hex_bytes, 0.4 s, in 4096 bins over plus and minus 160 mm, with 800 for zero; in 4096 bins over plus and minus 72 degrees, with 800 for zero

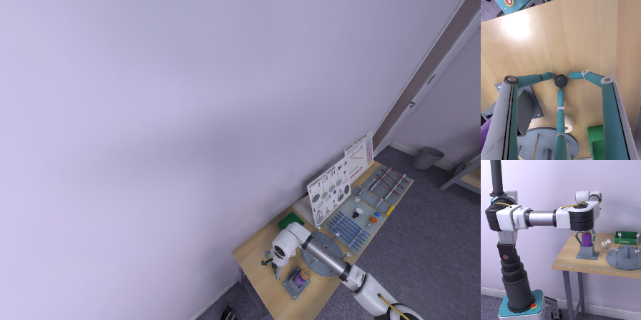R 171 957 231, 0 100 -1, 11 1 99, 38, tips 0 -25 200, 22 13 199, -22 13 199. Base. Camera 969, 0 68 73, 100 0 0

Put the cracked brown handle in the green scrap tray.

7A67D045E7C783084CA8B8007A080184C82D8007A7838800800800800
